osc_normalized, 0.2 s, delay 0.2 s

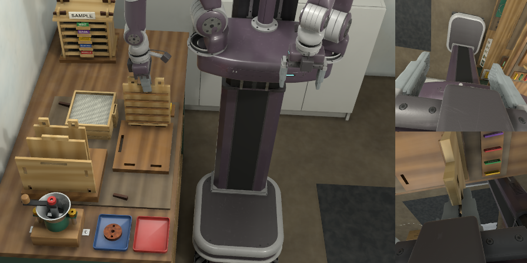R 109 -383 214, 0 14 -99, -100 -2 0, 9. L 273 86 413, 0 0 -100, 0 -100 0, 94. Base. Camera 1491 -186 1457, -69 -1 -72, -5 100 3

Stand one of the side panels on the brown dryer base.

[0.006, 0.000, -0.029, 0.000, 0.000, 0.000, 1.00, 0.000, 0.000, 0.000, 0.000, 0.000, 0.000, -1.00, 0.000, 0.000, 0.000]
